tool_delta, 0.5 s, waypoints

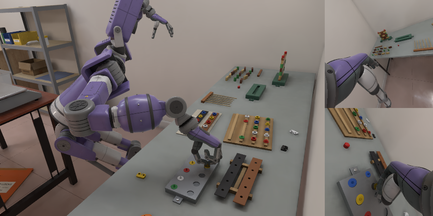R 117 511 613, -4 95 -31, 99 0 -12, 0, tips 18 38 106, 19 52 108, 6 44 69, -10 41 61. L -15 232 1539, 0 100 0, -99 0 -13, 96, tips 15 12 123, 21 -106 124, 4 -106 125, -13 -107 122. Camera 541, -3 43 90, 100 6 0

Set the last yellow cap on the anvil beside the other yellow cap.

R507501506500503499500t500503499i500498499m500500500r500500500 L500500500
